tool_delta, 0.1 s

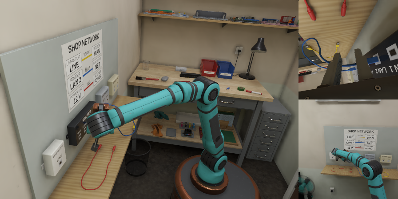R -187 585 823, -15 64 75, -99 -5 -16, 25. Camera 713, 3 44 90, 100 -7 0

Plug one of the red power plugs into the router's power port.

R544508535515496512500
